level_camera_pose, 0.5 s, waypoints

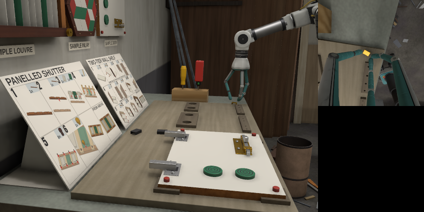R 397 310 1471, 0 100 0, 86 0 -52, 22, tips 0 -38 200, 6 3 199, -6 3 200. Base. Camera 360, 0 23 97, 100 -1 0
R599577618500600500586500448022t500500500i500500500m500500500 B500500500

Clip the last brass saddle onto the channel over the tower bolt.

R599582618500600500585500447022
